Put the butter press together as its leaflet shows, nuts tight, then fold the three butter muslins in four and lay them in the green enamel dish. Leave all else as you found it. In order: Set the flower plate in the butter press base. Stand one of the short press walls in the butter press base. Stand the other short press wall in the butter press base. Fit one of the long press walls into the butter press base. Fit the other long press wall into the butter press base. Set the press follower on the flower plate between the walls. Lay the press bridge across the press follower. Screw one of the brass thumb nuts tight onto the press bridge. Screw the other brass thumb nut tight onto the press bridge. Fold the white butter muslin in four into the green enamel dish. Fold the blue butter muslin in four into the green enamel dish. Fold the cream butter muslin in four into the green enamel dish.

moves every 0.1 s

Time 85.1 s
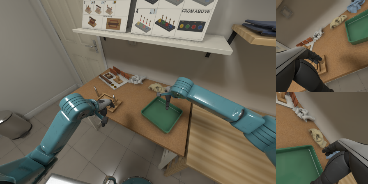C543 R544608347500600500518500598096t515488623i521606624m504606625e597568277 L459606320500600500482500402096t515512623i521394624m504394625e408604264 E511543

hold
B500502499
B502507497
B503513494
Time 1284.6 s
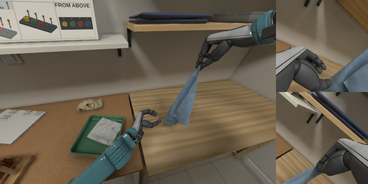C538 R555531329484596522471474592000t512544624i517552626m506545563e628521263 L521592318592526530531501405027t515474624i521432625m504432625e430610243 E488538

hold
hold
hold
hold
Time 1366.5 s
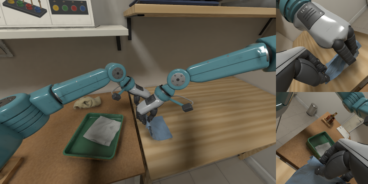C538 R508585309500600500401500484000t513536625i520550625m505551627e593508296 L504585329500600500401500484000t515463625i521449626m505449626e424546286 E488538

Re505512498 L500500500e497510508
Re505513499 Le497511508
Re505513499 Le497510508
Re504512499 Le498509508
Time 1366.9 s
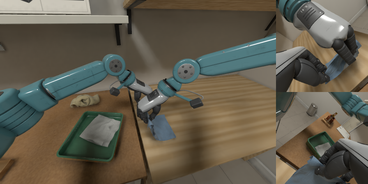C538 R509576304500600500401500484000t513536625i520550625m505551627e596504291 L505576325500600500401500484000t515463625i521449626m505449626e423542284 E488538

R500500500e503511499 Le499508507
R500501500e503509500 L500501500e499507505
Re502507500 Le500505504
hold
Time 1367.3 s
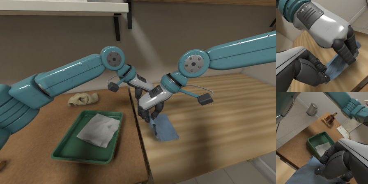C538 R509570301500600500401500484000t513536625i520550625m505551627e598502288 L506570322500600500401500484000t515463625i521449626m505449626e423539284 E488538

hold
hold
hold
hold
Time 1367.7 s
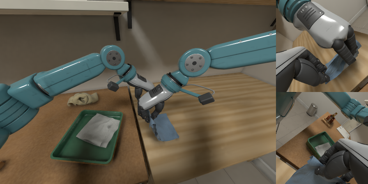C538 R509570301500600500401500484000t513536625i520550625m505551627e598502288 L506570322500600500401500484000t515463625i521449626m505449626e423538284 E488538

hold
hold
B500501500
B501508500
B502521500
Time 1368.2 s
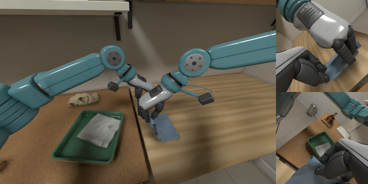C538 R509570301500600500401500484000t513536625i520550625m505551627e598502288 L506570322499600500401499484000t515463625i521449626m505449626e423538284 E488538

B503534500
B504545500
B504554500
B505559499
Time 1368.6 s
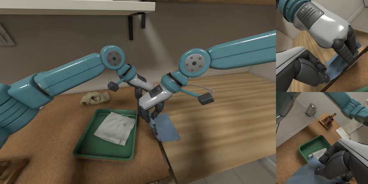C538 R509570301500600500401500484000t513536625i520550625m505551627e601502288 L506570322500600500401500484000t515463625i521449626m505449626e426538284 E488538

B505560499
B505558500
B504553500
B504545500
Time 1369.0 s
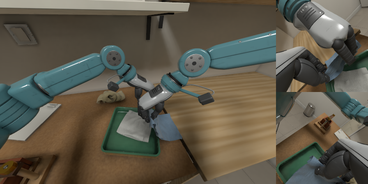C538 R510570301500600500401500484000t513536625i520550625m505551627e601502288 L506570322500600500401500484000t515463625i521449626m505449626e426539284 E488538

B503534500
B502521500
B501508500
hold
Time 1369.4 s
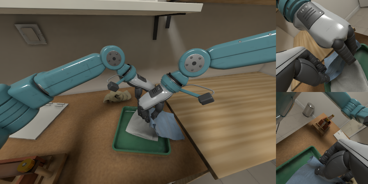C538 R509570301500600500401500484000t513536625i520550625m505551627e598502288 L506570322500600500401500484000t515463625i521449626m505449626e423539284 E488538

hold
hold
hold
hold
hold
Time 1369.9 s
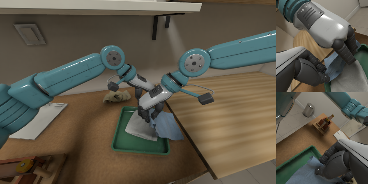C538 R509570301500600500401500484000t513536625i520550625m505551627e598502288 L506570322500600500401500484000t515463625i521449626m505449626e423539284 E488538

R499498500 L500498500
R499496500e501502501 L499496500
R498494500500501500500e502503501 L498494501500501500500
R497492500e501502501 L498492501
